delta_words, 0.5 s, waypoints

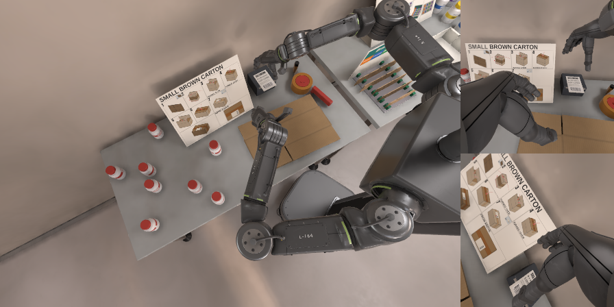R 90 762 611, 0 100 0, -84 0 55, 81, tips 13 -10 103, 18 89 104, 3 90 105, -11 90 102, -24 88 86. L 89 737 399, 45 78 43, 77 -10 -63, 57, tips 13 -4 105, 18 -73 105, 3 -75 105, -10 -75 102, -24 -81 90. Base. Camera 1061, -7 95 32, 100 8 0

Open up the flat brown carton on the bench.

R down 13 away 1 tipaway 0t500500500i500500500m500500500r500500500l500500500 L right 120 down 56 away 50 tipnear 11 cw 1 tipleft 4 close 16t500493500i500510500m500510500r500510500l501509502
